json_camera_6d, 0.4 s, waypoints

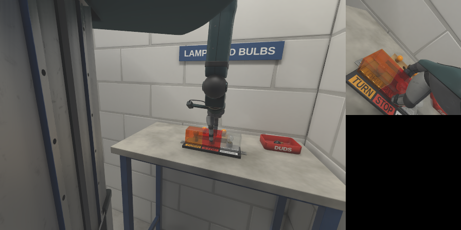R 166 87 647, 2 98 21, 36 -21 91, 50, tips 15 14 124, 24 79 125, 7 79 125. Base. Camera 1164, 3 -97 -23
{"arm": {"position": [0.166, 0.087, 0.647], "rotation": [-0.931, -0.058, 0.359, 0.363, -0.206, 0.909], "gripper": 0.050, "thumb": [0.015, 0.014, 0.124], "index": [0.024, 0.079, 0.125], "middle": [0.007, 0.079, 0.125]}, "base": [0.000, 0.000, 0.000]}

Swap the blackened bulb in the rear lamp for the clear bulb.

{"arm": {"position": [0.165, 0.085, 0.646], "rotation": [-0.932, -0.058, 0.358, 0.362, -0.207, 0.909], "gripper": 0.048, "thumb": [0.015, 0.012, 0.124], "index": [0.024, 0.080, 0.125], "middle": [0.007, 0.080, 0.125]}, "base": [0.000, 0.000, 0.000]}
